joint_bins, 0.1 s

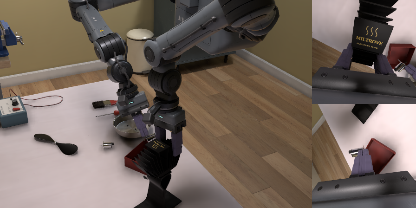R joints 80 11 -101 103 -53 0 -70, 323 125 910, -20 44 -88, 89 -28 -35, 0. L joints -54 137 33 136 -58 0 9, 319 286 955, -4 12 -99, 32 -94 -13, 49. Torso joints 601. Base. Camera 777 1084 1623, -40 -77 -50, -89 45 2

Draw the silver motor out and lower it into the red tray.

134 119 123 134 119 113 134 0 128 128 128 128 128 128 128 105 128 128 128 128
